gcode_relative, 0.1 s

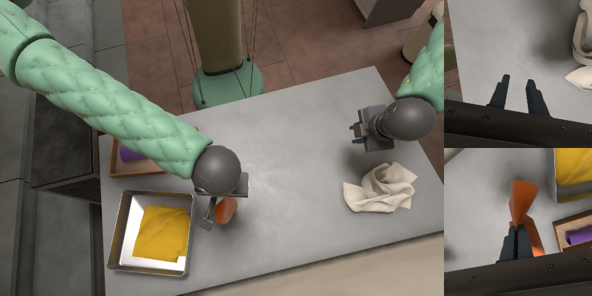R 909 -136 219, 0 0 -100, -28 -96 0, 3. L 820 263 153, -28 0 -96, 96 -10 -28, 30. Base. Camera 1028 -109 830, -36 -2 -93, 21 97 -10

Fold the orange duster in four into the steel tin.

T1 G91 G1 X0.2 Y-0.6 Z0.2 A0.0 B0.2 C-0.2 S5.7
